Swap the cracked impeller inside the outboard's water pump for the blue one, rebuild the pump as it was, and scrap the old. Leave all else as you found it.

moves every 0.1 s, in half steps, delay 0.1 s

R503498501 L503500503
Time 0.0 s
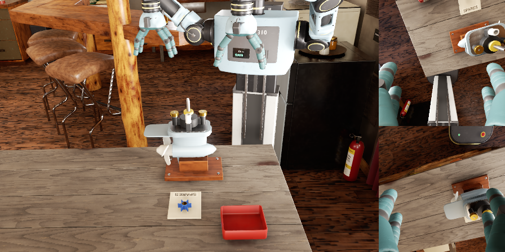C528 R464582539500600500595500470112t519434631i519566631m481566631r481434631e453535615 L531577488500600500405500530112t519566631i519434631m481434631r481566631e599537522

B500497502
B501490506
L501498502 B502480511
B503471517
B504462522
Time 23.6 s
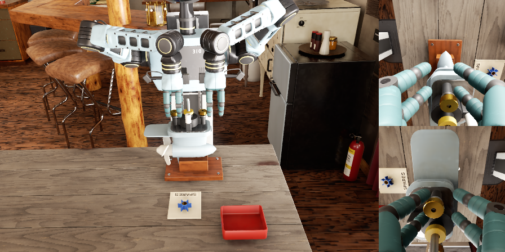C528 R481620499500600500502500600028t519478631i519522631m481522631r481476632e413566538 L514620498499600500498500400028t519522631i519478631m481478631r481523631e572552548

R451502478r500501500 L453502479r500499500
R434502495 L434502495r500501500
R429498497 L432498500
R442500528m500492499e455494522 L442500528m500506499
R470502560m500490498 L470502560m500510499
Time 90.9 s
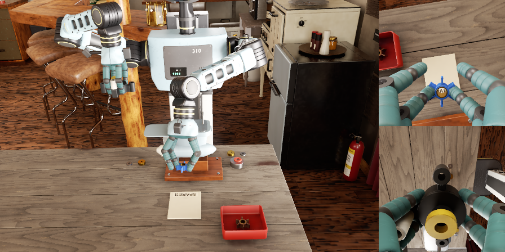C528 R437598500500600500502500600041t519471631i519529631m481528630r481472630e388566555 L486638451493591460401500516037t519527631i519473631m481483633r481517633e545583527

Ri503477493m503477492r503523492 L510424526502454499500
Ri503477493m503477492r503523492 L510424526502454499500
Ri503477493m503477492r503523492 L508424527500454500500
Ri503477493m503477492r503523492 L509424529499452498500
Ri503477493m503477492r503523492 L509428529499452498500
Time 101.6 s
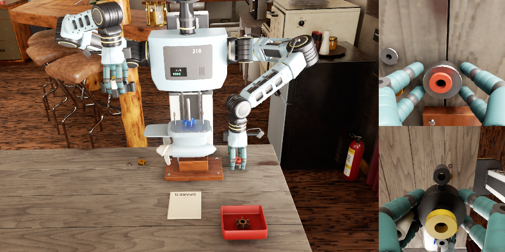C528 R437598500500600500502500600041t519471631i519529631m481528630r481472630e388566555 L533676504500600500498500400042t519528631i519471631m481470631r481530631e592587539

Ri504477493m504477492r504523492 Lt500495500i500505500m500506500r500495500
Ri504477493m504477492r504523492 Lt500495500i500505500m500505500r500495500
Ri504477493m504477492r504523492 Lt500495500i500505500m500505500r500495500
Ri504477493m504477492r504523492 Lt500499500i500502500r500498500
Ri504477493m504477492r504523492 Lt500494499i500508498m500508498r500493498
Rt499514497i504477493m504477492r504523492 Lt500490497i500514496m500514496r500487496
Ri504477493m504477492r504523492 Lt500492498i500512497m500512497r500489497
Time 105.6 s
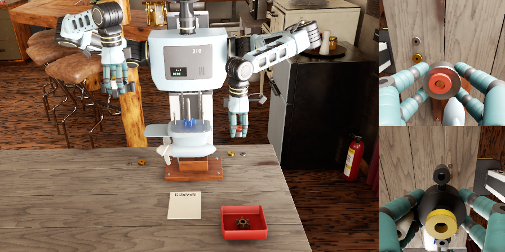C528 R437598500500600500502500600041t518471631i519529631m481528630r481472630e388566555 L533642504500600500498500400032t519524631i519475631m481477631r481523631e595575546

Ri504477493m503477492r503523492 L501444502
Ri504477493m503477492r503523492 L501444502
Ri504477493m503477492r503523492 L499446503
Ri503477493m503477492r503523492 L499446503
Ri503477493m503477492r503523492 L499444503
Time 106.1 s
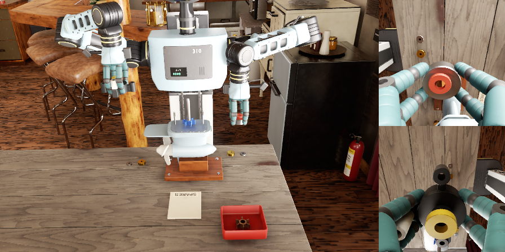C528 R437598500500600500502500600041t518471631i519529631m481528630r481472630e388566555 L533630504500600500498500400032t519524631i519476631m481477631r481523631e595572548

Ri503477493m503477492r503523492 L501444502
Ri503477493m503477492r503523492 L501444502
Ri503477493m503477492r503523492 L501444502
Ri503477493m503477492r503523492 L499446503
Ri503477493m503477492r503523492 L497444503
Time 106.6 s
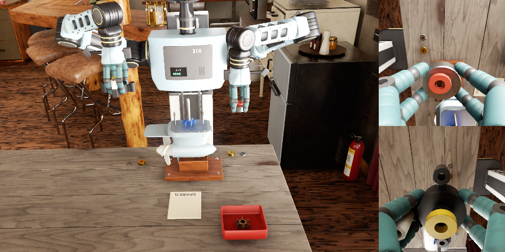C528 R437598500500600500502500600041t518471631i519529631m481528630r481472630e388566555 L533618503500600500498500400032t519524631i519476631m481477631r481523631e594568549

Ri503477493m503477492r503523492 L490446502e483476501
Ri503477493m503477492r503523492 L482446499e474474496
Ri503477493m503477492r503523492 L461450496e459472488
Ri503477493m503477492r503523492 L438458493e444472477
Ri503477493m503477492r503523492 L416468489t499493498i501512497m501511497r501491498
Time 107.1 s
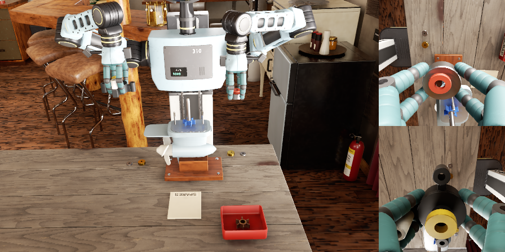C528 R437598501500600500502500600041t518471631i519529631m481528630r481472630e388566555 L529607503500600500498500400032t519524631i519476631m481477631r481523631e590563549

Ri503477493m503477492r503523492 L405478488
Ri503477493m503477492r503523492 L399486486t499492497i501513496m501513496r501490497
Ri503477493m503477492r503523492 L398490487t500491497i501515495m501514495r501488496
Ri503477493m503477492r503523492 L398492489t500490497i501516495m501516495r501486496
Ri503477493m503477493r503523493 L400492488
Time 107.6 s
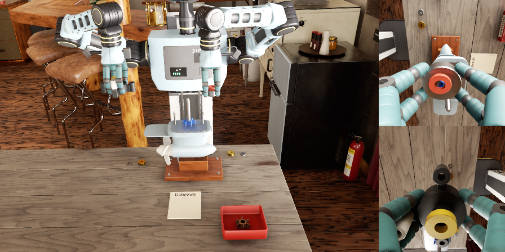C528 R437598500500600500502500600041t518471631i519529631m481528630r481472630e388566555 L508603499501600501498501400031t519524630i519476631m481477631r481523631e573559542

Ri503477493m503477493r503523493 L412492489
Ri503477493m503477492r503523492 L428494491
Ri503477493m503477492r503523492 L454496494
Ri503477493m503477492r503523492 L478498499
Ri503477493m503477493r503523493 Lt499493498i501511497m501511497r501491498
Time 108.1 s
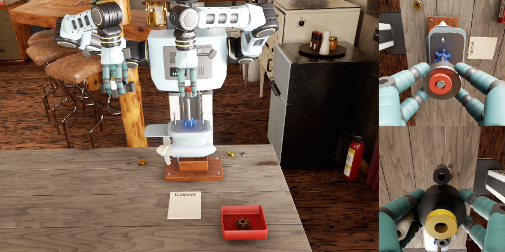C528 R437598500500600500502500600041t518471631i519529631m481528630r481472630e388566555 L492602497501600500498500400031t519524630i519476631m481477631r481523631e556559538

Ri503477493m503477493r503523493 Lm501510497r501491498
Ri503477493m503477492r503523492 Lm501510497r501491498
Ri503477493m503477492r503523492 Li501510497
Ri503477493m503477492r503523492
Ri503477493m503477493r503523493
Ri503477493m503477493r503523493 L503498503
Ri503477493m503477492r503523492
Ri503477493m503477492r503523492
Ri503477493m503477492r503523492 L503498503
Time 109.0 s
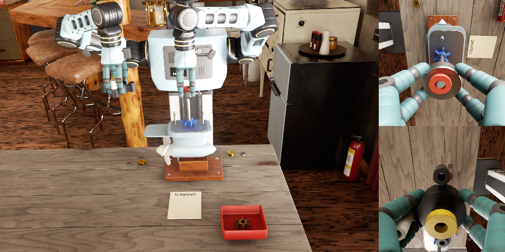C528 R437598500500600500502500600041t518471631i519529631m481528630r481472630e388566555 L492602497500600500498500400032t518524630i519476631m481477631r481524631e555559538

Ri503477493m503477493r503523493
Ri503477493m503477493r503523493
Ri503477493m503477492r503523492
Ri503477493m503477492r503523492 L502502504
Ri503477493m503477493r503523493 L501512502
Ri503477493m503477493r503523493 L501522502
Ri503477493m503477493r503523493 L500528500
Ri503477493m503477492r503523492 L501530502
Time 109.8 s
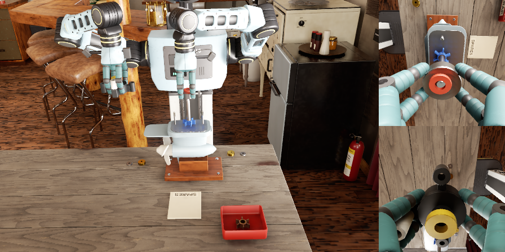C528 R437598500500600500502500600041t518471631i519529631m481528630r481472630e388566555 L491604497500600500498500400032t518524630i519476631m481477631r481524631e555559537

Ri503477493m503477492r503523492 L503530501
Ri503477493m503477493r503523493 L503530503
Ri503477493m503477493r503523493 L504530505e505506498
Ri503477493m503477493r503523493 L504530505e505506498
Ri503477493m503477492r503523492 L504534505e506508495
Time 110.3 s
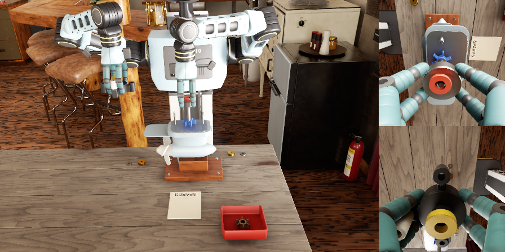C528 R437598500500600500502500600041t518471631i519529631m481528630r481472630e388566555 L491611497500600500498500400032t518524630i519476631m481477631r481524631e557561536

Ri503477493m503477492r503523492 L503540503e506512493
Ri503477493m503477493r503523493 L503550503
Ri503477493m503477493r503523493 L503554503
Ri503477493m503477493r503523493 L503556503
Ri503477493m503477492r503523492 L502552504
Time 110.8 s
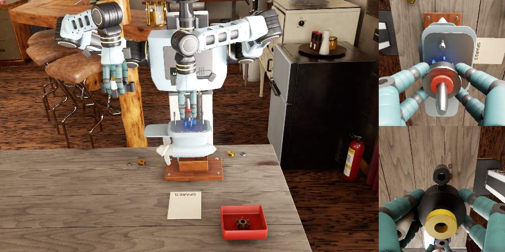C528 R437598500500600500502500600041t518471631i519529631m481528630r481472630e388566555 L492621497500600500498500400032t518524630i519476631m481477631r481524631e558563535

Ri503477493m503477492r503523492 L502542504
Ri503477493m503477493r503523493 L501530502
Ri503477493m503477493r503523493 L501518502
Ri503477493m503477493r503523493
Ri503477493m503477492r503523492 L503502503i500511497m500512497r500490498
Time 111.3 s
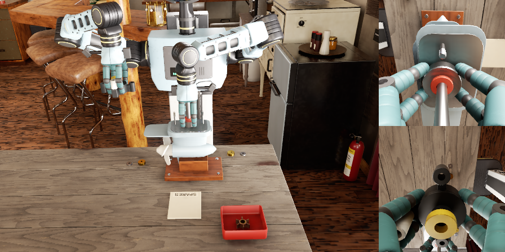C528 R437598500500600500502500600041t518471631i519529631m481528630r481472630e388566555 L492628497500600500498500400032t518524630i519476631m481477631r481524631e559566533

Ri503477493m503477492r503523492 Lt500491498i500513496m500513496r500488497
Ri503477493m503477493r503523493 Lt500490497i500515495m500515495r500486496
Ri503477493m503477493r503523493 Lt500491498i500513496m500513496r500488497
Ri503477493m503477493r503523493 Lt500496499i500505499m500505499r500495499
Ri503477493m503477493r503523493 Lt500501500i500499500m500499500r500501500
Ri503477493m503477493r503523493 Lt500503500i500497500m500497500r500503500
Ri503477493m503477493r503523493 Lt500505500i500495500m500495500r500505500
Ri503477493m503477492r503523492 Lt500508500i500492500m500491500r500509500
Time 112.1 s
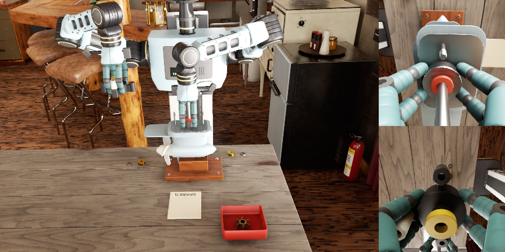C528 R437598501500600500502500600041t518471631i519529631m481528630r481472630e388566555 L492628497500600500498500400036t519526631i519474631m481475631r481525631e559567533

Ri503477493m503477492r503523492 Lt500508500i500491500m500489500r500510500
Ri503477493m503477493r503523493 Lt499507500m500490500r500509500
Ri503477493m503477493r503523493 Lt499505501i500498501m500496501r500508501
R513498501i503477493m503477493r503523493 L501484502m500500501
R529498500i503477493m503477493r503523493 L503462501t500500501i500503500m500503500r500499500
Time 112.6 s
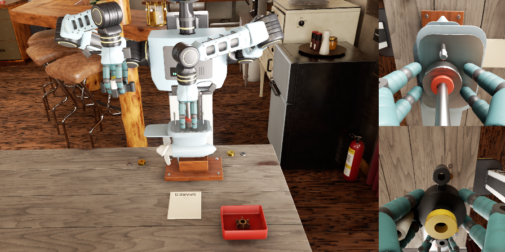C528 R437598501500600500502500600041t518471631i519529631m481528630r481472630e388566555 L492628497500600500498500400054t518535631i519466631m481465631r481534630e559567533

R552498499i503477493m503477493r503523493 L505438502t500493499i500509499m500509499r500489499
R570498499i503477493m503477493r503523493 L511424504t501488498i500515497m500515497r500482497
R587500498i503477493m503477493r503523493e552478470 L532426508t500499500i500498500m500499500r500500501
R595500497i503477493m503477493r503523493 L557440510r500505501
R601500494i503477493m503477493r503523493 L587452514r500508501
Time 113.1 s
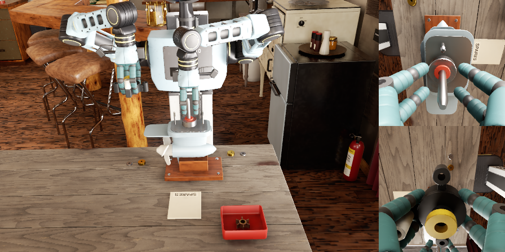C528 R449598500500600500502500600041t518471631i519529631m481528630r481472630e394563551 L494615497500600500498500400041t518530631i519473630m481473630r481527630e560563536

R603500495i503477493m503477493r503523493 L610458516
R603500495i503477493m503477493r503523493 L625460519e600492543
R603500495i503477493m503477493r503523493 L630460521
R601500496i503477493m503477493r503523493 L630460521
R599500497i503477493m503477493r503523493 L625462520
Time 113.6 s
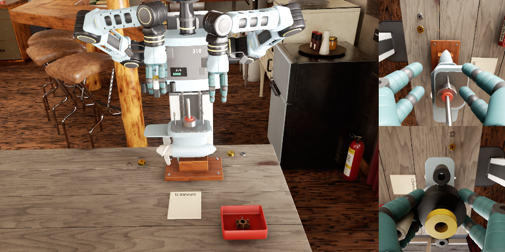C528 R471598498499600500502500600041t518471631i519529631m481528630r481472630e410559544 L518606501500600499498499400050t518533631i519467631m481467631r481533631e579560543

R592500496i503477493m503477493r503523493 L607468518
R582500496i503477493m503477493r503523493 L581474514
R565506497i503477493m503477493r503523493 L548484509
R546514499i503477494m503477493r503523493
R526526499i503477494m503477493r503523493
